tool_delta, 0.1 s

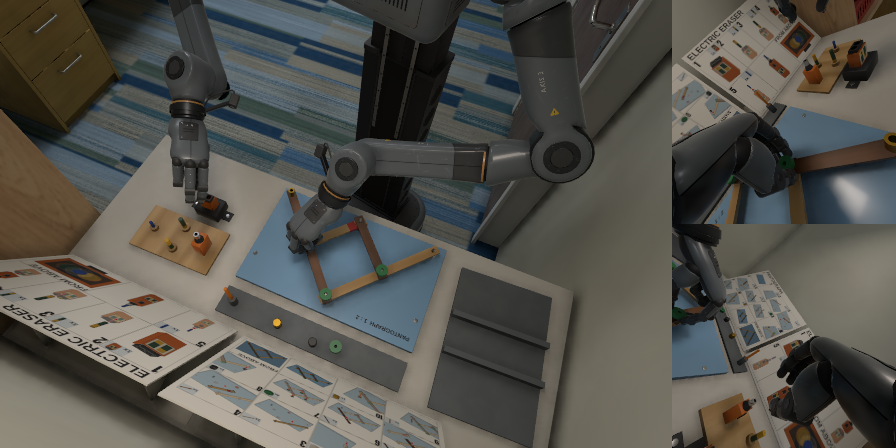R -260 706 451, -18 88 -44, 24 -39 -89, 30, tips 17 23 123, 26 70 124, 6 70 124, -13 40 67. L -42 818 403, 1 100 -1, 76 0 65, 15, tips 17 -31 123, 25 -63 125, 6 -63 124, -13 -42 57. Base. Camera 1696, 2 88 47, 100 -3 0

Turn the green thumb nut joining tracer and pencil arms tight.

R500500500500500500501t500500500i500500500m500500500r500500499 L500500500500501540485t502485495i499508497m500507497r500500500
